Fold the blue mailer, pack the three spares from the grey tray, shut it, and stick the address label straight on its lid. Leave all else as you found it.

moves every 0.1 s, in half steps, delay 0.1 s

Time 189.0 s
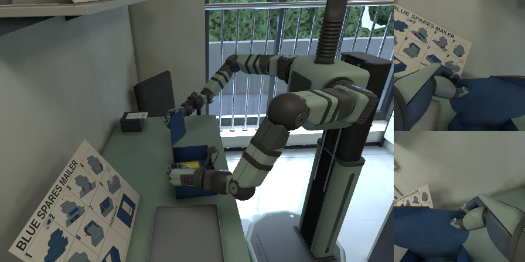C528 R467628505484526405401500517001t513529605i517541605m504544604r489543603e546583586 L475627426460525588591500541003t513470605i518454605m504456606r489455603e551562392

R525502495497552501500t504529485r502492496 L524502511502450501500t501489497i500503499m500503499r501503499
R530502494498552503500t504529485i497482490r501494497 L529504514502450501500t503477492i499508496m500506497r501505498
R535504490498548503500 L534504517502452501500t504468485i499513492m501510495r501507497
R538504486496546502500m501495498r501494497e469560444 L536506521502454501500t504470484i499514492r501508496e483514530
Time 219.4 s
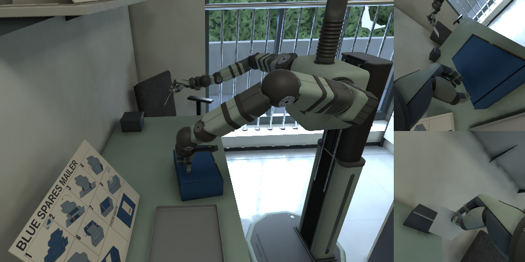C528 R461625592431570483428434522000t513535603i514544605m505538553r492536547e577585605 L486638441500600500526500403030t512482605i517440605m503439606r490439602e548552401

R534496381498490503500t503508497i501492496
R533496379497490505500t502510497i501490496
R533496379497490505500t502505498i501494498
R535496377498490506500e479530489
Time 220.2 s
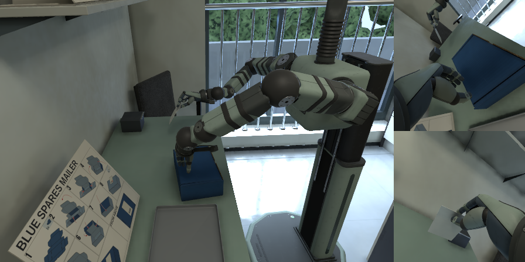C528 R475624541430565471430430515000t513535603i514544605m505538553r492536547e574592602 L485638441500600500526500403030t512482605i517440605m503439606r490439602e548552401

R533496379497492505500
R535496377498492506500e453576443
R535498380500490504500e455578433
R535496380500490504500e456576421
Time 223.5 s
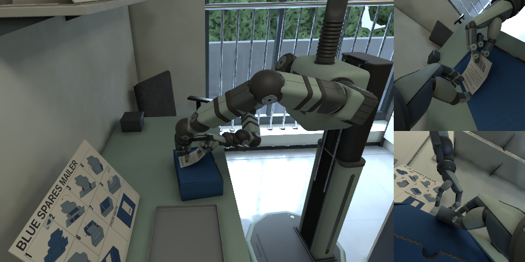C528 R499645473429553454437423508000t514535603i515544605m505538553r492536547e561636556 L483642464500600500527500404030t512482605i517440605m503439606r490439602e542556415

R509514501 L502530523
R504504500 L505528508499500502500
L504524498
L504522498
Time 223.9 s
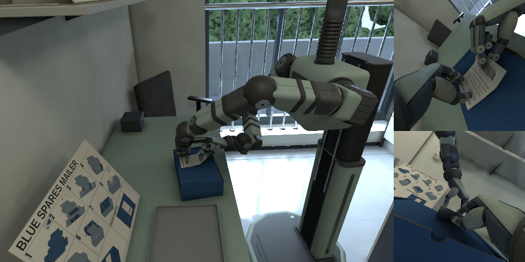C528 R501648473429553454437423508000t514535603i515544605m505538553r492536547e563637556 L483649469500600500527500404030t512482605i517440605m503439606r490439602e540561419

L503520499
L504524498
Rt503507498i501492497 L504524498
Rt503509497i501490496
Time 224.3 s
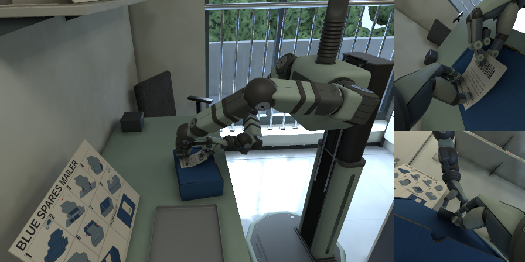C528 R501648473429553454437422508000t514535603i515544605m505538553r492536547e563637556 L482650469499600500527500404030t513483605i517440605m503440605r490439602e540563419

Rt503511496i502488495 Lt500498500
Rt503506498i501494497 Lm500498501
Rt502505498i500495498
Rt500501499i499498499 Lt499497500i500498501m500497501
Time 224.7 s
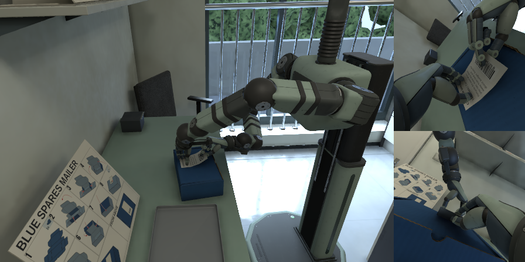C528 R501648474429553454437422508000t514535604i516543605m505538553r492536547e562637556 L482650469499600500526500404030t513484604i518440605m503441605r490439602e540563420

R503498499t499499500i499500500
Rt500499500 Lt499496500
R502500501i500501500 Lm500497501
Rt501499500i500501500 L505526496
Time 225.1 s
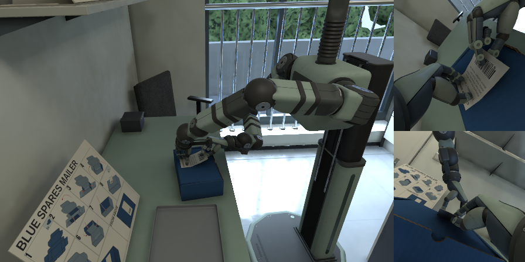C528 R501648473429553454437422507000t513533604i514544605m505538553r492536547e562637556 L482650469499600500526501404030t513483605i518440605m504440605r490439602e540563420

Rt501497500i499504500 Lt499496500m500497501
Rt501492500i499508500m500499502r500499502
Rt501488500i499510500m500498504r500499504 Lt499495500i500497500
Rt501488500m500499506r500500505
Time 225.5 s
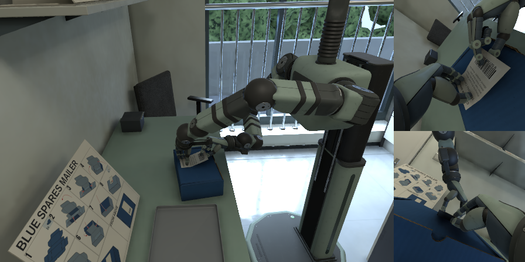C528 R501648473429553454437422507000t512530604i514547605m505537553r492536547e563637556 L482650469499600500526501404031t513483605i518440605m504440605r490439602e540563419

Rt501490500m500500503r500499505
R504498500t502493500m500500502r500499504 Lt498495499m499497501
R504498500498498499500m500500502r500499503
R509498501r500500502
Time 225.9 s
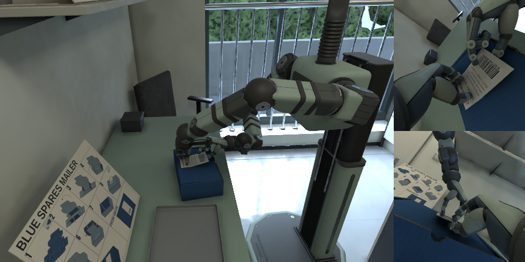C528 R501648474429553454437422508013t511520604i513555605m505536558r492534553e562637556 L482650469499600500526500404031t513483605i518439605m504439605r490439602e540563420

R513496501500496500500t503497501m500500502
R512496503500496500500t500504501m500500502r500500501
R511496505500494500500t499506500e509498515 Li500499501
R516498505500494500500t499506500m500500502 Lt499495499i500501500m500500501
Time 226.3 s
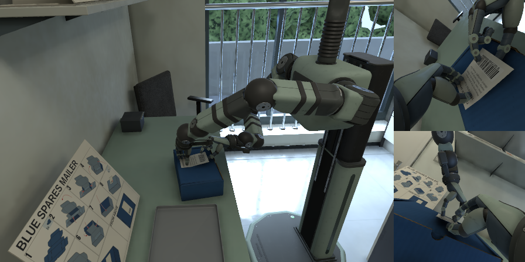C528 R504647474430553452437422507016t514517604i513555605m505536560r492534555e563636558 L482650469499600500527500404031t513482604i518439605m503439605r490439602e540563419

R520500506500492500500 Lt500492499i500503500m500501500
R521502504500492500500m500501501 Lt500491499i500504500m500502500
R518500505500492500500 Lt500491499
R512502503 Lt500492499i500503499
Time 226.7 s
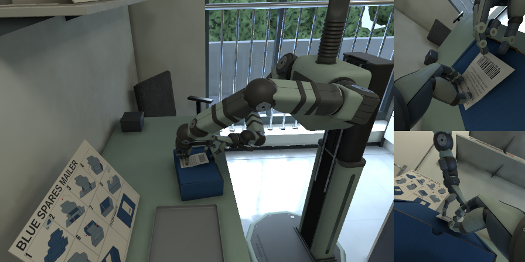C528 R508647475433553448437422503010t513523604i513555605m505536562r492534555e565635562 L482650469499600500526501404030t513483604i518440605m503440605r490439602e540563419

Lt500494499
Lt500497500i500502500
Lt500499500i500500501
Lm500500501
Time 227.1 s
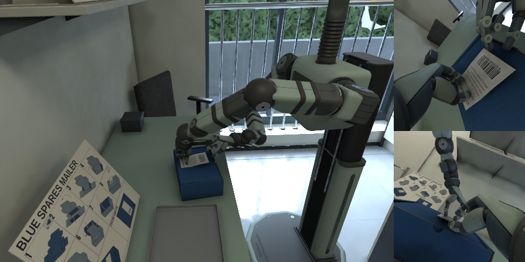C528 R509647475434553447437422502011t513523604i513555605m505537562r492534555e565635563 L482650469499600500526501404025t513480604i518442605m503440604r490439602e540563420

Lt500500501i500498500
R498500499
R497502498
Lt500501500m500499500
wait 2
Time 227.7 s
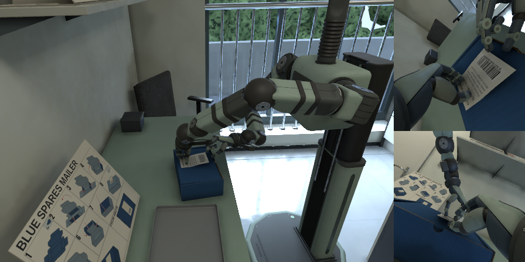C528 R509647475434553447437422502011t513523604i513555605m505537562r492534555e565635563 L482650470499600500526500404026t513480604i518441605m503441604r490439602e540563420

Lm500499501
R498486518501498498500t500496500i500505500 L505514496t500497500i500501500
R495464549507496497500t500492500i500508500 L500498496499498497500t500495500m500500501
R484456576518486495500t500489500i500511500 L507484497i500502500
R473464585532474487500t500488500i500512500 L518474502t500498500
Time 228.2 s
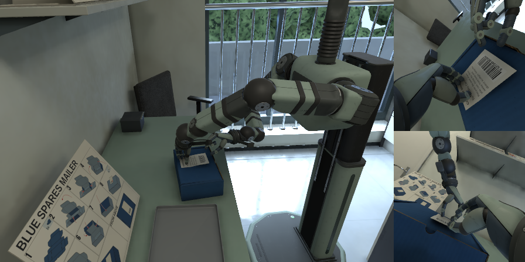C528 R508644480435555447436423499015t513520605i513559605m505537562r492534555e564631569 L482650469500600500527500404025t513479604i518441605m503441605r490439602e540563420

R468472586542468482500e495342625 L548476507t499505501i500497501m500499500
R467480581547468483500 L587488513i500497501
R467484576547468483500 L600498515e516458479
R464484577546466480500 L573510509m500499500
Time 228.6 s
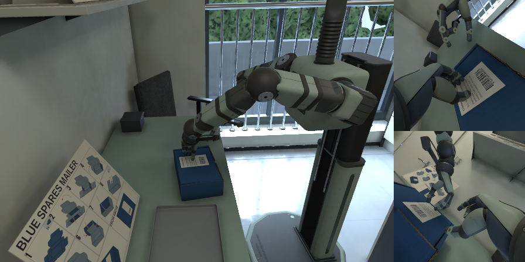C528 R501639497452574453433435465032t513509605i513570605m505537562r492534555e562602593 L492646471500600500527500404026t513479604i518440605m503440605r490439602e543553417

R465488573545470479500 L538522503
R480494546529482485500 L514530500t500501500
L504528500
L498516499
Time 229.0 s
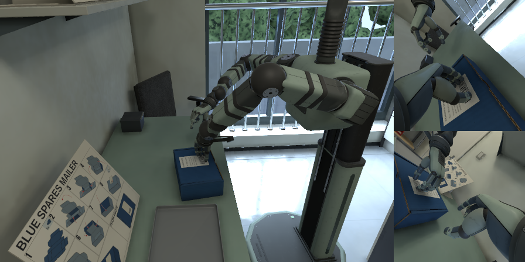C528 R495636512470590469436457436033t513508605i513571605m505537562r492534555e565585599 L502650473500600500527500404029t512481605i518440605m503439605r490439602e543552415

R504502498 L493512496
L475510491t500499500i500498500
L454508487
L443508485i500498500m500498501
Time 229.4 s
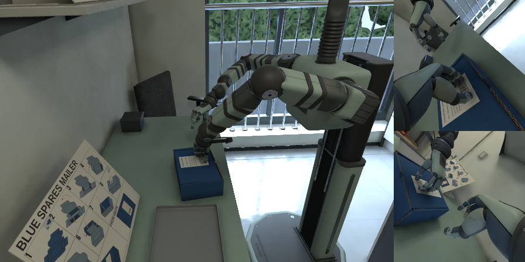C528 R496636512471591470437458435033t513508605i513571605m505537562r492534555e565585599 L500651473500600500527500404029t514483605i518441605m503440605r490439602e543554416

L443508485t497499500
L444508483
L449502483t496500500
L467478488
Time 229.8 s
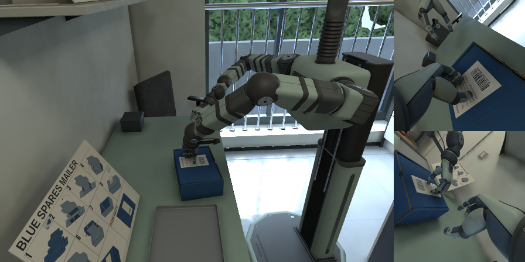C528 R496637512471591470437458435033t513508605i513571605m505537562r492534555e565585599 L488650471500600500527500404029t514481604i518439605m504440605r490439602e541559418

L488454490500498500500t497501500m500497501
L510438473503494502500t500501500m500499500
L528444449507488504500t501501500m500501500
L543462423508482505500i500501500
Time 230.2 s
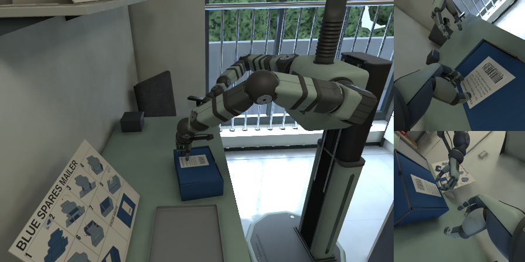C528 R495637512471591470437458435033t513508605i513571605m505537562r492534555e565585599 L484643467500600501529501404030t511482604i518439605m504438606r490439602e542555416

L551480407509478504500e545466408
L553488403511478505500
L553488403511478505500
L556486403511476505500
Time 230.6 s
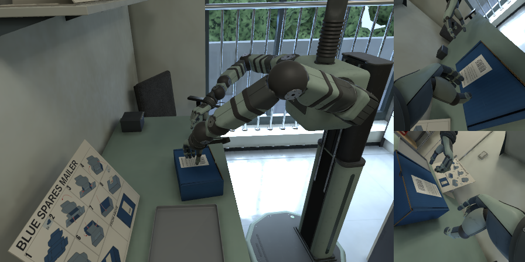C528 R495637512471591470437458435033t513508605i513571605m505537562r492534555e565585599 L494637450495600507543509410030t512482604i518440605m504439606r490439602e552546397

L557488406511476505500
L557488406510478507500
L549490413508480505500
L530494450506488502500
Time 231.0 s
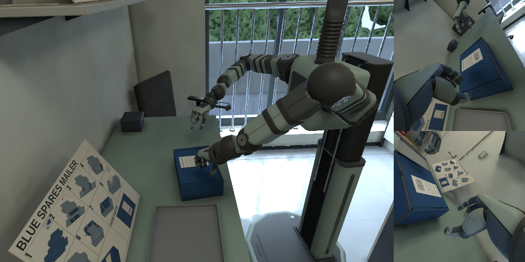C528 R495637512471591470437458435033t513508605i513571605m505537562r492534555e565585599 L505634429489598514557518420030t512482604i518440605m503439606r490439602e569543379

L511498483
hold
hold
hold
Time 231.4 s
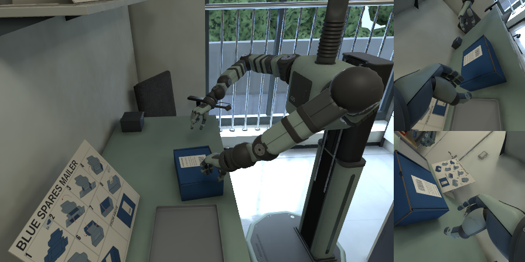C528 R495637512471591470437458435033t513508605i513571605m505537562r492534555e565585599 L509634423487598516561521424030t512482604i518440605m503439606r490439602e575544374

hold
R506496499
R506496499 L502498501
hold
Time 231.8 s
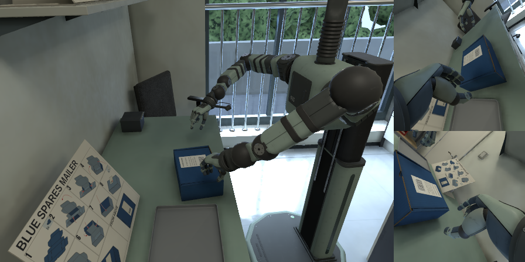C528 R496637512471591470437458435033t513508605i513571605m505537562r492534555e565585599 L509634423487598516561521424030t512482604i518440605m503439606r490439602e575544374

R503498499 L502498501
hold
hold
hold
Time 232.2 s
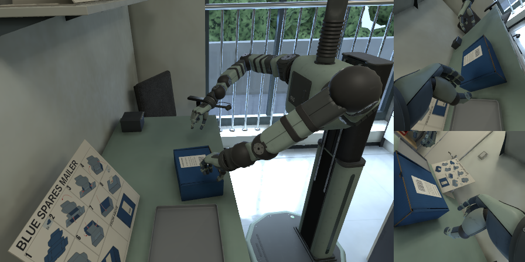C528 R496636512471591470437458435033t513508605i513571605m505537562r492534555e565585599 L509634423487598516561521424030t512482604i518440605m504439606r490439602e575544374

L503498499
hold
hold
hold
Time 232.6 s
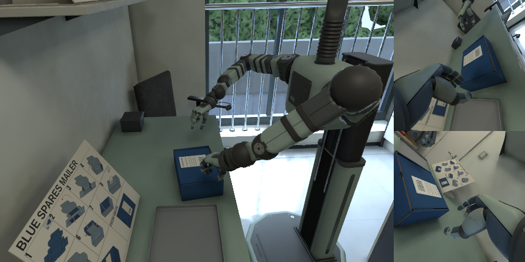C528 R496636512471591470437458435033t513508605i513571605m505537562r492534555e565585599 L509633423487598516561521424030t512482604i518440605m504439606r490439602e575543374

done
